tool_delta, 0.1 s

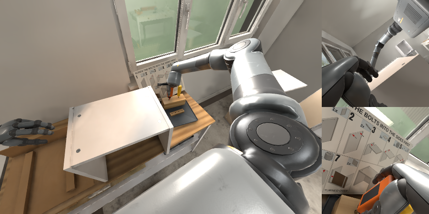R 63 594 642, 1 100 5, 1 -5 100, 67, tips 21 4 124, 27 87 125, 6 88 125, -16 88 121. L -433 400 183, 64 72 25, -68 69 -25, 62, tips 17 -7 124, 27 -86 125, 6 -86 124, -13 -40 67. Base. Head -29 51. Camera 1522, 0 78 63, 100 0 0

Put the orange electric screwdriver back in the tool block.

R500501474500500500499t494501500i500500500m500501501r500500500 L500499500t500499500i500500500m500500500r500500500 B500500500 E501500
